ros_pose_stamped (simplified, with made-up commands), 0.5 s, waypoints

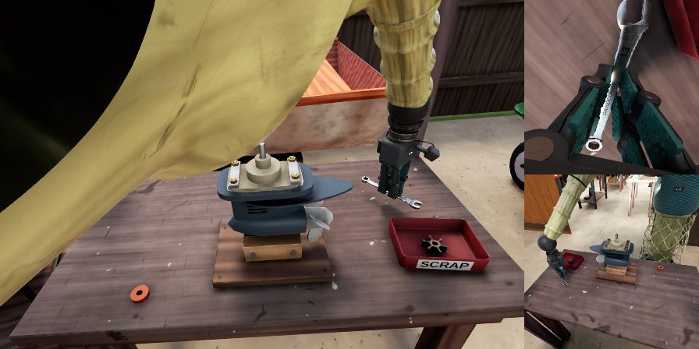R 905 -508 63, 0 0 -100, -75 66 0, 13. Base. Camera 236 -330 553, 80 20 -56, 20 -98 -7
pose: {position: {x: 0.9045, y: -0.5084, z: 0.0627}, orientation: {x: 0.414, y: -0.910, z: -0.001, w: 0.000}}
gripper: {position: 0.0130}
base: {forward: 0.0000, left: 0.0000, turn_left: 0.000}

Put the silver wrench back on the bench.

pose: {position: {x: 0.9047, y: -0.5085, z: 0.0211}, orientation: {x: 0.417, y: -0.909, z: 0.001, w: -0.003}}
gripper: {position: 0.0000}
